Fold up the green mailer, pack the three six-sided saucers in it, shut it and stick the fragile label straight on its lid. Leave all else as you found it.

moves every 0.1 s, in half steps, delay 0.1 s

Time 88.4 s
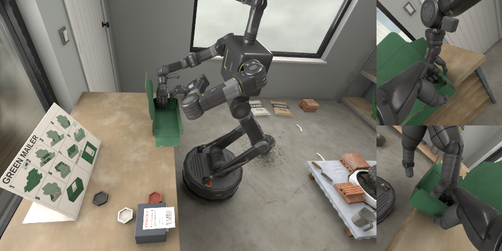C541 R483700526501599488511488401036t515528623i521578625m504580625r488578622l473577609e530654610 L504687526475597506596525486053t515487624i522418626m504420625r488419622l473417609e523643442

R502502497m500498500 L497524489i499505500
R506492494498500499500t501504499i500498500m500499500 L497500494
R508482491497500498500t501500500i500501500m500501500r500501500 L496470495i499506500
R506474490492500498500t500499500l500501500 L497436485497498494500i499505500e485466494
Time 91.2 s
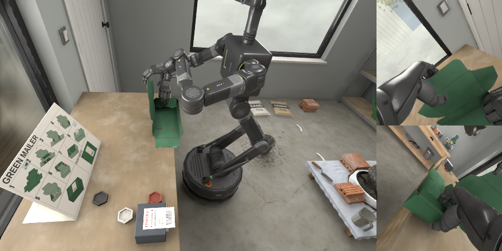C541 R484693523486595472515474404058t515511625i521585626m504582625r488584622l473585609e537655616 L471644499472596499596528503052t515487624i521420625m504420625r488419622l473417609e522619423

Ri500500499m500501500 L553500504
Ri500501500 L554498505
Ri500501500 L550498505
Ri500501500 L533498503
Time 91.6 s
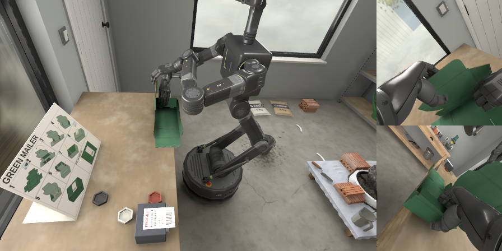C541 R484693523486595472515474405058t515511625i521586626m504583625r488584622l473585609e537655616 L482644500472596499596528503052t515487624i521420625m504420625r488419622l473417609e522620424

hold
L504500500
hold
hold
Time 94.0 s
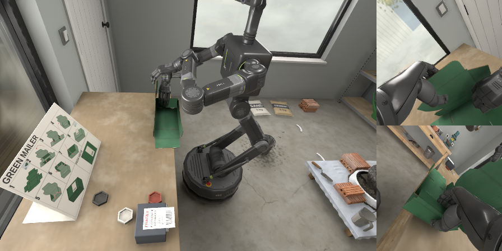C541 R486694521491597477511478403048t515516624i521580625m504579625r488577622l473578609e534655613 L478644500473596499596528503052t515487624i521420625m504420625r488419622l473417609e521619423

R502518501518502501500t500506499i500496500m500495499r500497500l500497500
R502520504518502501500t500506500r500497500
R502518505515502502500i500497500m500496500r500497500l500497500 L503498499
R502516505511500501500t500504500i500497500r500497500l500497500
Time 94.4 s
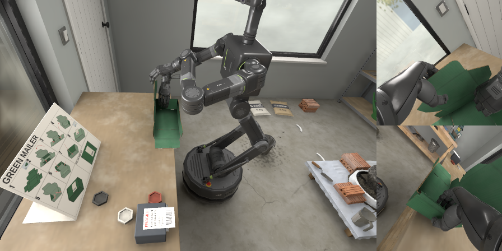C541 R485697522491599488510489401039t515522624i521577625m504575624r488573622l473575609e532654612 L477644500472596499596528503052t515487624i521420625m504420625r488419622l473417609e522619423

R502514505508500502500t500504500i500497500m500497501r500496500l500496500
R502512505506500501500i500497500m500497500l500497500
R502508505504500500500t500503499i500497500m500496500r500497500l500497500
Rt500504499i500496500m500496500r500499500l500497500
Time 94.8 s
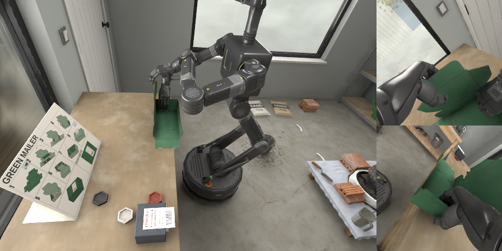C541 R485701523490599493510494401031t515526624i521573625m504571625r488569622l473571609e532654611 L477644500472596499596528503052t515487624i521420625m504420625r488419622l473417609e522619423

Rt501505499i500496500m500496500r500499500l500497500
Rt501506499i500496499r500499500
R502498501t501508499i500496499m500496499l500498500
R502500504t501509498i500495499m500496499r500498500l500498500 L500500500
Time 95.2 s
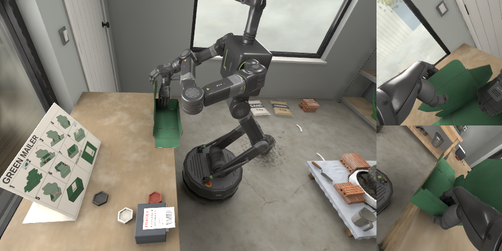C541 R485701524490599494510495401026t515528623i521569625m504569625r488568622l473568609e532654611 L477644500472596499596528503052t515487624i521420625m504420625r488419622l473417609e522619423

R502500505500502500500t501509498m500495499
R502500505t500508498i500494499m500494499l500498500
R500498504497500501500t500507498i500494499m500494499r500498499l500498500
R500498504493500501500t500508498i500494499m500494498l500497500
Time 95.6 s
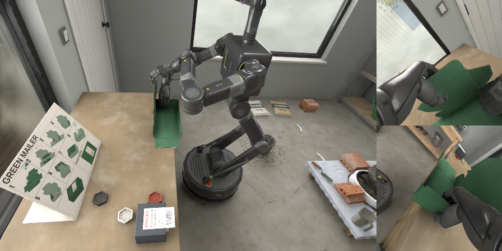C541 R485701525490599493509494401013t515536622i521564624m504564625r488566621l473566609e533654612 L477644500472596499596528503052t515487624i521420625m504420625r488419622l473417609e522619423

R500496504491498500500t501508498i500494499m500495498
R502494505489498499500t501508498i500495499m500495499l500498500
R502494505485498498500t501508498i500494499m500495499l500498500
R501492507482498499500t501509497i499494498m500494498r500499500l500498500
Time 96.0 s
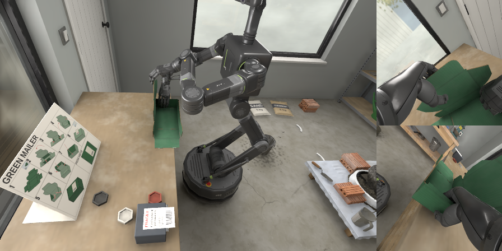C541 R485701526491598485510486402006t516540621i521561624m504561624r488565621l473563609e535655614 L477644500472596499596528503052t515487624i521420625m504420625r488419622l473417609e522619423

R500492504487500499500t501510497i499493498m500493498l500497500
R501494503493500501500t501511496i499492497l500498499
R502498497503500499500t501512495i500491497m500493497r500499500l500497499
R501500494514502499500t501514495i500490497m500492497
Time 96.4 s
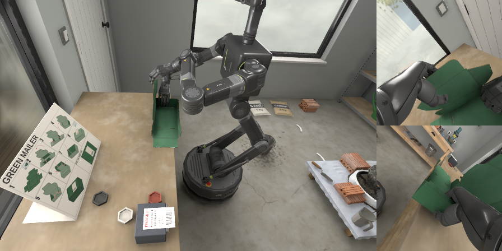C541 R485700527492598480511481402004t516540621i520560624m504560624r488564621l473562609e536655615 L477644500472596499596528503052t515487624i521420625m504420625r488419622l473417609e522619423

R501502494517502498500t501515494r500499500l500499500
R502500497t501516494i500489497m501492497r500499500
Rt502518493i499488496m501491497r500498500
Rt502519492m501490496l500499500
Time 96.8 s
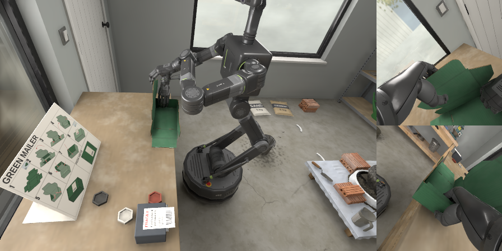C541 R485701526492599487510488401004t516540622i521559624m504559625r488563621l473561609e534654613 L477644500472596499596528503052t515487624i521420625m504420625r488419622l473417609e522619423

Rt502521491i499487495r500498500
Ri500486495 L498486499
Rt501516494i500489496m500491496 L490464497
Rt500512496i500491497 L485446498
Rt500509497i499493498m500492497 L482440499
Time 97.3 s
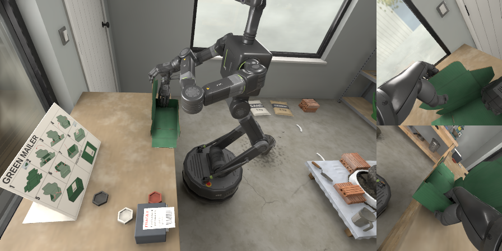C541 R485701526492599487510488401003t516540622i521559625m504559625r488561621l473561609e534654613 L475640499472596499596528504052t515487624i521420625m504420625r488419622l473417609e521616424

R501498498500498500500t500508497i500494498m500493497 L511452497500502500500
R499496497500492500500t499507497i500495498m500494497 L559478492e503486490
R499496497500490500500t499506498 L593504495500502500500e505502491
Rt499506498i500496498 L597526504500504500500e502500497
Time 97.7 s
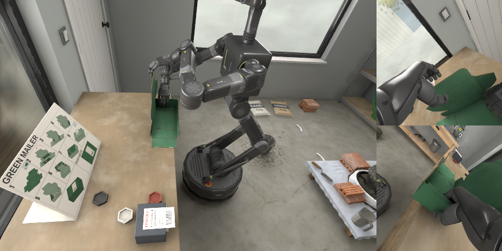C541 R485701526493599487512488401004t515539623i521559625m504558625r488561621l473560609e533654613 L479632499473596499596527503052t515487624i521420625m504420625r488419622l473417609e520613423

R503498499500498500500t499505498m501495498 L586548519501506498500e496484507
L569564532499508497500e489488519
Ri499496499 L555578540500508496500e487516536
Rt499505499m500496498r500501501 L544584543500510496500
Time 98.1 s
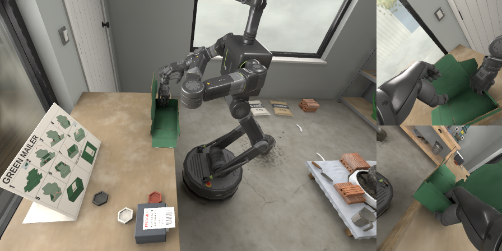C541 R485701526493599487515488402005t515539623i521559624m504558625r488561621l473560609e533654612 L496641503473596500596527499052t515487624i521420625m504420625r488419622l473417609e520612425

L533586544498510495500
R501496498 L523588545498512495500
Rm500495498r500499500 L516590546501512494500e501548531
L514592545501512494500e503546527
